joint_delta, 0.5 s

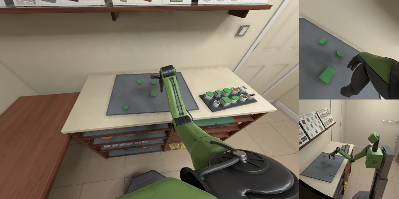R joints 38 14 90 -93 18, 639 -286 98, 0 0 -100, 92 -40 0, 63, tips 15 7 124, 24 86 125, 7 86 125, -10 40 66. Torso joints 689. Base. Head -18 48. Camera 125 -23 592, 64 -21 -74, -31 -95 0

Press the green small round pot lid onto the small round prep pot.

R500500498502500501t500500500i500500500m500500500r500499500 B433491661 E501500
